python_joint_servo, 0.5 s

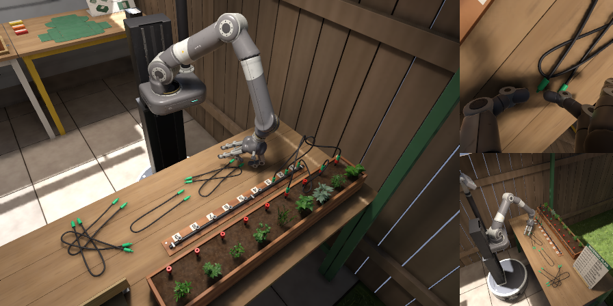R joints -46 48 -22 104 2 53 134, 484 199 841, -18 -19 -97, -66 -71 26, 23, tips 0 -24 158, 30 125 157, 0 23 160, -30 125 157. Torso joints 800. Base. Camera 1258 -405 1873, -59 39 -70, 52 85 4
arm.servo_j([-0.794, 0.838, -0.384, 1.820, 0.035, 0.932, 2.345])
arm.gripper.move(0.023)
arm.move_thumb(0.000, -0.024, 0.158)
arm.move_index(0.030, 0.125, 0.157)
arm.move_middle(0.000, 0.023, 0.160)
arm.move_ring(-0.030, 0.125, 0.157)
torso.move(0.800)
base.move(0.000, 0.000, 0.000)

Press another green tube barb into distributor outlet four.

arm.servo_j([-0.795, 0.725, -0.422, 1.973, 0.199, 0.774, 2.483])
arm.move_thumb(0.000, -0.025, 0.158)
